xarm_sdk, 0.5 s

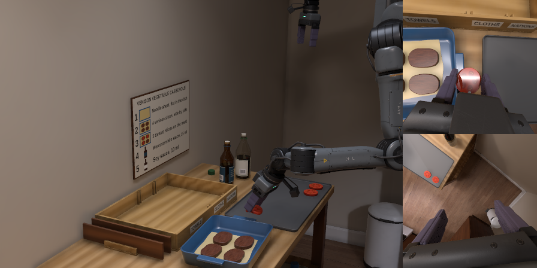R 446 -300 565, 6 3 -100, 71 -70 3, 94. L 395 412 95, 49 -8 -87, -16 -99 0, 49. Base. Camera -175 1927 790, 43 -86 -27, -89 -45 0
right.set_servo_cartesian([446.0, -300.1, 564.7, 178.5, -3.5, 45.5])
right.set_gripper_position(850)
left.set_servo_cartesian([395.2, 411.8, 94.5, -179.8, -29.9, -9.3])
left.set_gripper_position(443)
base.move(0.0, 0.0, 0.0)

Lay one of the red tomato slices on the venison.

right.set_servo_cartesian([445.9, -300.1, 564.6, 178.5, -3.5, 45.5])
left.set_servo_cartesian([425.7, 533.6, 95.9, -180.1, -31.1, 6.2])
left.set_gripper_position(408)
base.move(0.1, 0.0, 0.0)
